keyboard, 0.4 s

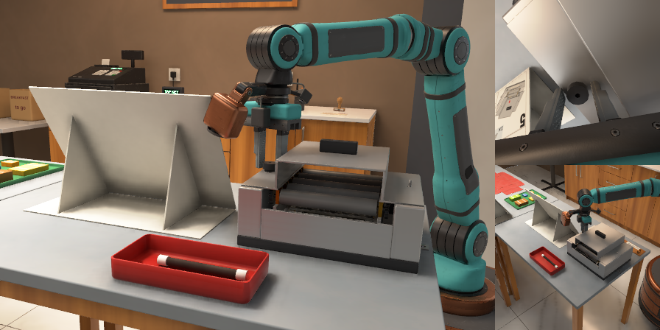R 50 185 873, 0 100 0, 76 0 -65, 39. Camera 296, 1 21 98, 100 -3 0

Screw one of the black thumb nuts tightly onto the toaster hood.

> w1 q43
